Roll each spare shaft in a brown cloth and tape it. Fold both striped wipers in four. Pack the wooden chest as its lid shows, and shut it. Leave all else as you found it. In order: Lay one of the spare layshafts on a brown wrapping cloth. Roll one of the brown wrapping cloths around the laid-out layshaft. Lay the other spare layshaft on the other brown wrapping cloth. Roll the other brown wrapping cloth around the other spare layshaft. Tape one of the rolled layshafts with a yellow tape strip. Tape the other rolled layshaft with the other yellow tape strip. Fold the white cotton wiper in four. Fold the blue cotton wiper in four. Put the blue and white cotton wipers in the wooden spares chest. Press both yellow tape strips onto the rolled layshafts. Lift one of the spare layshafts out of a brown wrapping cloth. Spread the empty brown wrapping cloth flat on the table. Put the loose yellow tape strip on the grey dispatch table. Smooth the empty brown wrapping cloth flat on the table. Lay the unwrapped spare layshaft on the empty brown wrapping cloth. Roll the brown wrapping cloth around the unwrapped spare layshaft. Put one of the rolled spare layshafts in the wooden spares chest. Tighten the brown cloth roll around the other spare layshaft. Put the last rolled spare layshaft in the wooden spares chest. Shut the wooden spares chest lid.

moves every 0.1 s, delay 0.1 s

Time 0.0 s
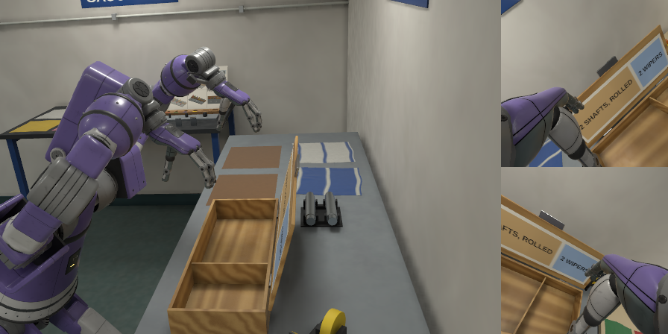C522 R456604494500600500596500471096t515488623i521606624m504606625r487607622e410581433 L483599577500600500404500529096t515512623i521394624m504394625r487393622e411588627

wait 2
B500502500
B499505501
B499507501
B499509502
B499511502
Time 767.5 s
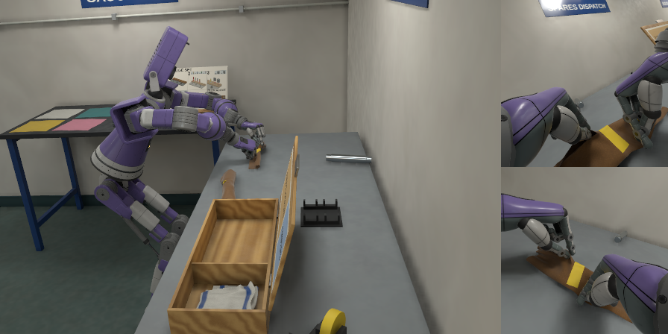C522 R486690755505593538600495501000t509555620i519538620m506547565r490543556e430617674 L501679771534583455424552539000t513459625i517447626m506455563r490457556e437647872

R499506499500500501500
hold
L501500500
R500506500
L502499501
L503498502
L503497502
R499506499 L503497503
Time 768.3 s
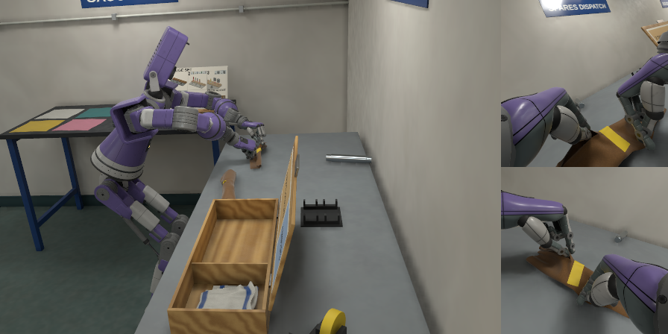C522 R486690755505592538600495501000t509556619i519538620m506547565r490543556e430617674 L502678772534583455424552539000t513459625i517447626m506455563r490457556e437646872

L503498502
hold
hold
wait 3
L502498502
L503497502
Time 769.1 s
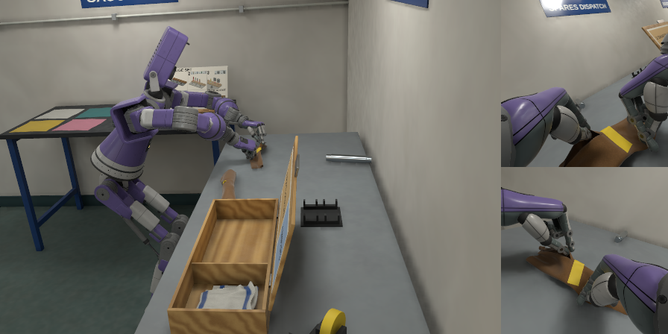C522 R486690755505592538600495501000t509556619i519538620m506547565r490543556e430617674 L502678772534583455424552539000t513459625i517447626m506455563r490457556e437646872

R499506499500500501500 L504497502
L504497502
hold
hold
hold
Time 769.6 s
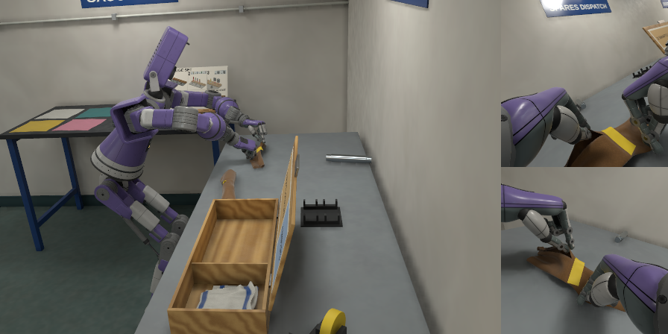C522 R486690755505592538600494501000t509556619i519538620m506547565r490543556e429617674 L503677773534583455424552539000t513459625i517447626m506455563r490457556e437645872

L503498502
L504497502
L505497502
L505497502
hold
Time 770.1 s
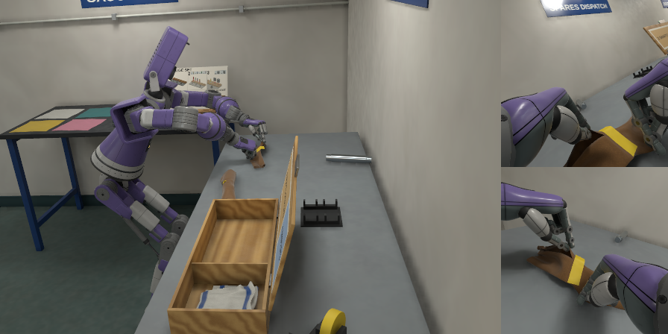C522 R486690755505592538600494501000t509556619i519538620m506547565r490543556e429617674 L504676773534583455424552539000t513459625i517447626m506455563r490457556e438644872

L502498502
Rt509518491
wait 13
L504500500
L506501498
L507502496
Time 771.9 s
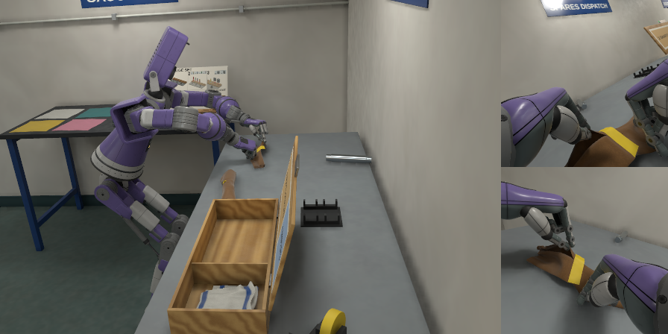C522 R487690755505592538600494501000t509556619i519538620m506547565r490543556e430617674 L505676773534583455424552539000t513459625i517447626m506455563r490457556e438644872

L506502497
L505501498
L503500500
hold
hold
L503501499e502496499
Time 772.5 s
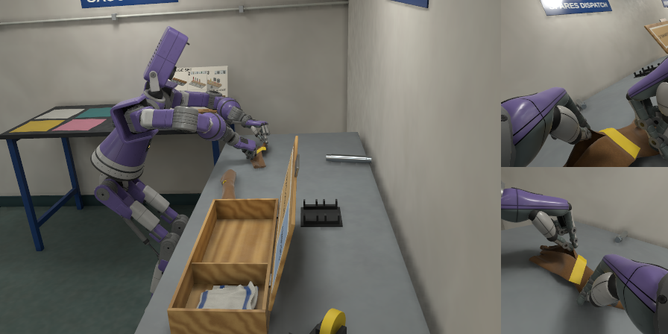C522 R487690755505592538600494501000t509556619i519538620m506547565r490543556e430617674 L506677772534583455424552539000t513459625i517447626m506455563r490457556e439645870

L505502498e503497497
L506503497
L505503497
L504502498
hold
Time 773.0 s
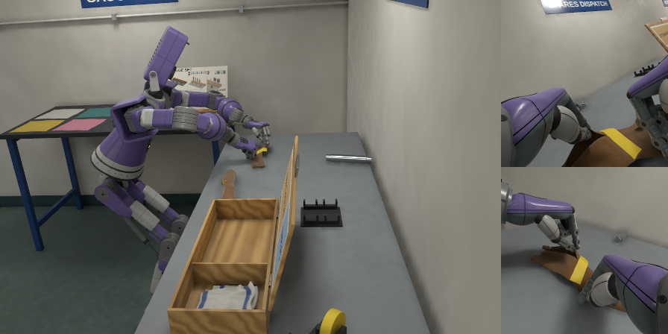C522 R487690755505592538600494501000t509556619i519538620m506547565r490543556e430617674 L508679770534583455424552539000t513459625i517447626m506455563r490457556e440645869

hold
hold
L503501499
L504502498
L505503497
L505503497
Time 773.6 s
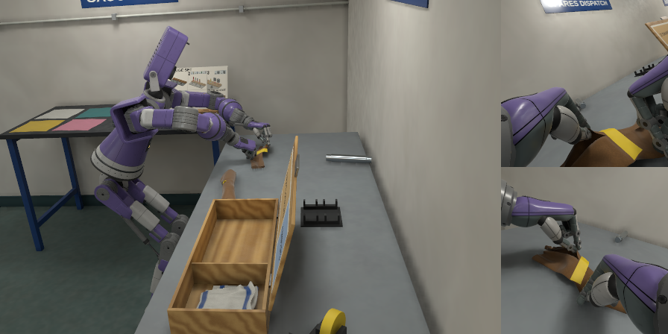C522 R487690755505592538600494501000t509556619i519538620m506547565r490543556e429617674 L509679770534583455424552539000t513459625i517447626m506455563r490457556e441645868

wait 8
R499506499
R499507499
hold
R498508499
hold
hold
hold
L503501500
L505501499
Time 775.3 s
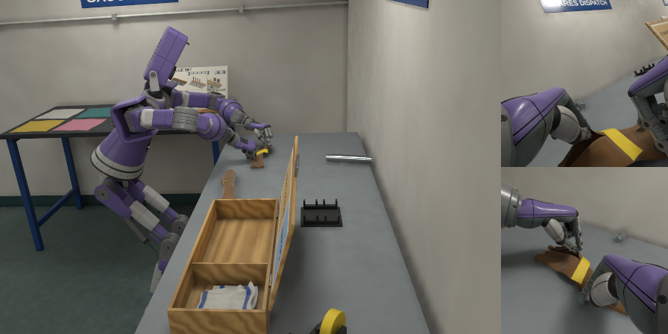C522 R486690755505592538600494501000t509557619i519538620m506547565r490543556e429617674 L510680769534583455424552539000t513459625i517447626m506455563r490457556e442646867

L506502499
L506501499
hold
hold
hold
